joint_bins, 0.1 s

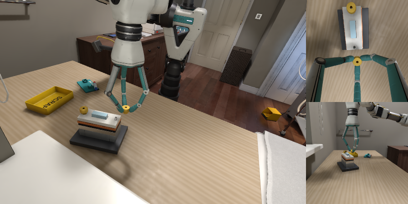R joints 110 14 -99 75 104 -88 -99, 698 -5 925, 0 1 -100, -93 36 0, 18, tips 0 -15 198, 14 8 199, -13 9 199. Torso joints 256. Base. Camera 1042 172 1214, -80 -22 -55, -35 93 14

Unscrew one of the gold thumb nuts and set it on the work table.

128 126 125 131 129 132 168 5 128 128 128 128 128 128 128 128 128 128 128 128 128
